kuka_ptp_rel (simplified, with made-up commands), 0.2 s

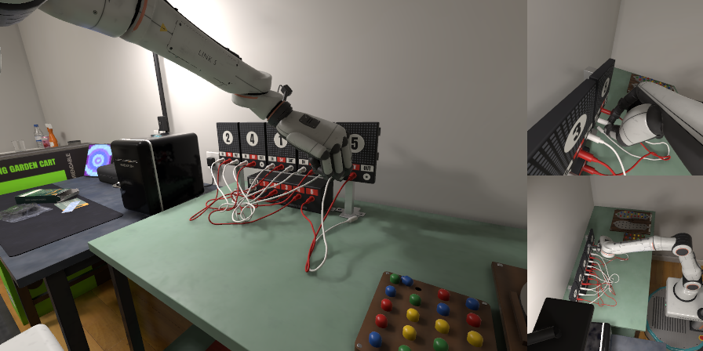R joints 0 18 94 -70 68 103, 717 -162 909, 39 -6 -92, -1 -100 6, 0, tips 29 57 176, 30 77 177, 8 62 105, -14 57 94, -30 55 84. Torso joints 328. Base. Camera 131 -386 1097, 77 58 -28, 59 -81 -6

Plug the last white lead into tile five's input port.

PTP_REL {A1 -0.02, A2 0.14, A3 -0.01, A4 -0.03, A5 -0.08, A6 0.15}
